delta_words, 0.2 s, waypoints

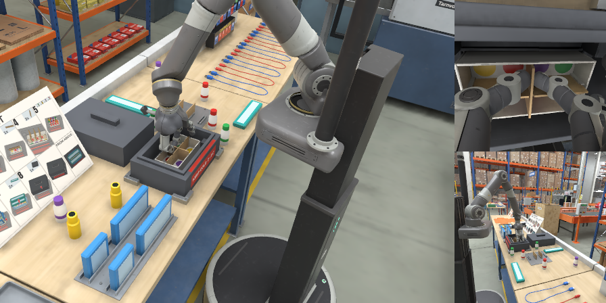R -89 881 1132, 8 98 17, 36 -19 91, 0, tips 0 -11 176, 30 94 176, 0 12 178, -30 94 176. Base. Camera 965, 7 61 79, 99 -12 0

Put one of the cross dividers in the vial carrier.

R up 2 open 5t500496499i500500500m500503499 B500500500
